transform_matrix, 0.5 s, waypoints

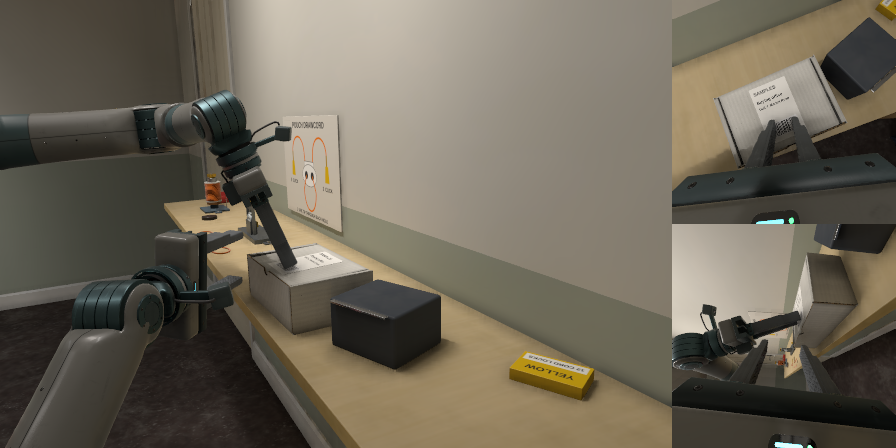R 533 -63 126, 64 77 -6, -10 1 -100, 60. L 641 2 96, 36 -8 -93, -22 -97 0, 30. Base. Camera 370 -809 336, 40 89 -21, 91 -42 -4
right matrix: 0.763 -0.099 0.639 0.533 -0.642 0.009 0.767 -0.063 -0.081 -0.995 -0.057 0.126; gripper: 0.060
left matrix: 0.907 -0.225 0.356 0.641 -0.210 -0.974 -0.079 0.002 0.365 -0.003 -0.931 0.096; gripper: 0.030
base: 0.000 0.000 0.000

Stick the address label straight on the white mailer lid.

right matrix: 0.762 -0.099 0.640 0.533 -0.642 0.009 0.766 -0.064 -0.082 -0.995 -0.056 0.125
left matrix: 0.910 -0.224 0.348 0.636 -0.209 -0.975 -0.079 0.001 0.357 -0.001 -0.934 0.120; gripper: 0.060
